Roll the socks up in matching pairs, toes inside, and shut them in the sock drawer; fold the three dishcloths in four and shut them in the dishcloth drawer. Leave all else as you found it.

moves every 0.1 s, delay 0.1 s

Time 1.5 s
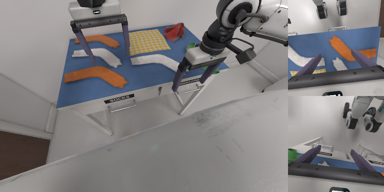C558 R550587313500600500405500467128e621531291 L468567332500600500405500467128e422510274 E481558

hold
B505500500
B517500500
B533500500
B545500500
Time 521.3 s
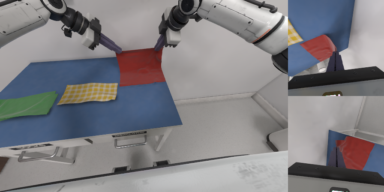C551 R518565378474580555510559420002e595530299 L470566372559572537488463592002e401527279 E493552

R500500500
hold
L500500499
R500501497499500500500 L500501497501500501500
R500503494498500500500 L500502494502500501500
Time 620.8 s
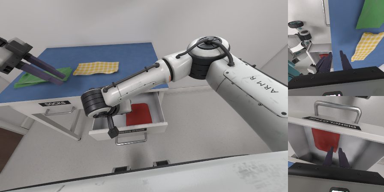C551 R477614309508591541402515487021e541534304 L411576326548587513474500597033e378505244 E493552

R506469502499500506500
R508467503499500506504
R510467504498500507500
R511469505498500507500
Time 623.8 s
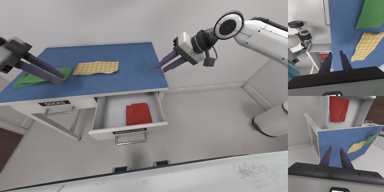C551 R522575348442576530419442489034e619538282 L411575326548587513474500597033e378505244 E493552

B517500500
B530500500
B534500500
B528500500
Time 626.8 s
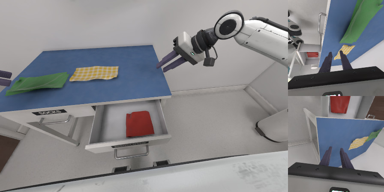C551 R522575348442576530419442489034e619538282 L379562313550576542446489583033e367517212 E493552

L501505496504499491500e496528492
L508505500504501492500e497530496
L513506504504502492500e497530502
L518505507504503491500e498530506
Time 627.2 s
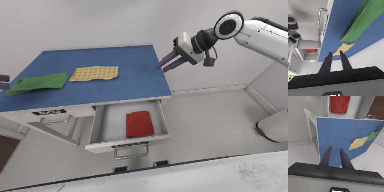C551 R522575348442576530419442489034e619538282 L378564311559565548443491581033e365530208 E493552

L523504510504505491500e500530510
L527502513504506492500e501527516
L528503516502506493500e502523522
L528506516500506494500e503520525
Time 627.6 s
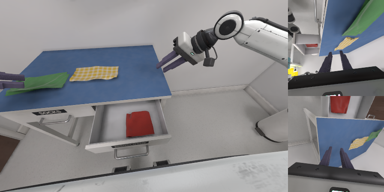C551 R522575348442576530419442489034e619538282 L387566314569555548447493584033e365543213 E493552

L528507517499507494500e504515528
L529507517497507495500e505509528
L530505517497507497500e506506529
L531503517497507499500e507503530
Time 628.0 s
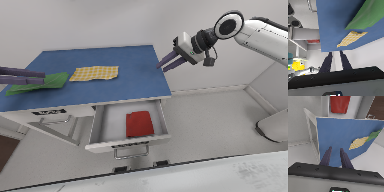C551 R522575348442576530419442489034e619538282 L401569323579548539456499590033e367550225 E493552

L531501517497507501500e507498530
L531498515497508502500e508493530
L530496514498508504500e509491529
L528495513498507505500e509487527
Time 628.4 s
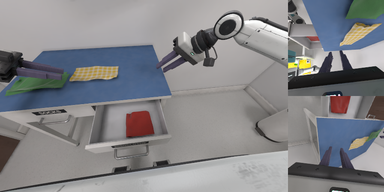C551 R522575348442576530419442489034e619538282 L415569330583550526468504595033e371549239 E493552

L525495511498506506500e509486525
L523493510498506507500e510483524
L520492509498506508500e511480523
L516492508499505509500e510479519
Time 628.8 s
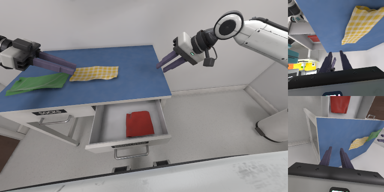C551 R522575348442576530419442489034e619538282 L425567335581557517477505597033e375543251 E493552

L513492507500504509500e509479516
L511491507500503509500e510479513
L508491506500502509500e509478512
L505492505500502508500e509481511
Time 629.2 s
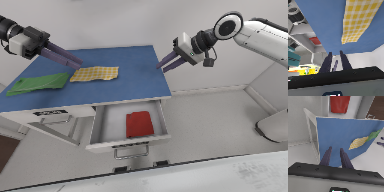C551 R522576348442576530419442489034e619538282 L433564339572568509484503599033e380534259 E493552

L504491504500502508500e509482508
L503492504500501507500e508482506
L501493504500500506500e507486506
L500494503500500506500e506488504
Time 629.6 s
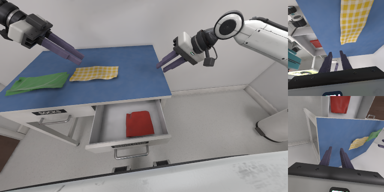C551 R522575348442576530419442489034e619538282 L435559341564577507486502599033e384525263 E493552

L500495502501500505500e504489502
L500495502501500504500e503492501
L499497501e502495501
L500498501500500501500
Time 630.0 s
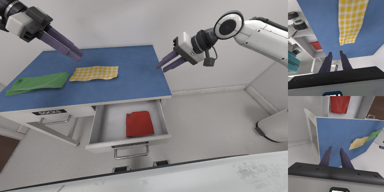C551 R522575348442576530419442489034e619538282 L435557342557581508486500599033e386520264 E493552

hold
L500500500
hold
hold
hold
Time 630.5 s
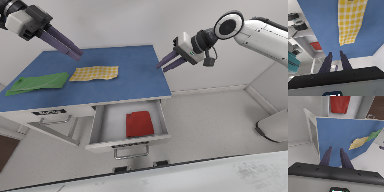C551 R522575348442576530419442489034e619538282 L435557342557582508486500599033e386520264 E493552

hold
L500500499
hold
L500499499
hold
L500500500
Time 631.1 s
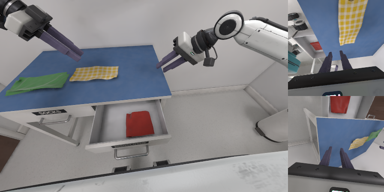C551 R522575348442576530419442489034e619538282 L435556342557582508486500599033e386520264 E493552

hold
R504501500500500502500 L504505502
R510502501499500505503 L510512505500500500497
R516504502499500507500 L515518508500501500500
R520505502499500509500 L518523510
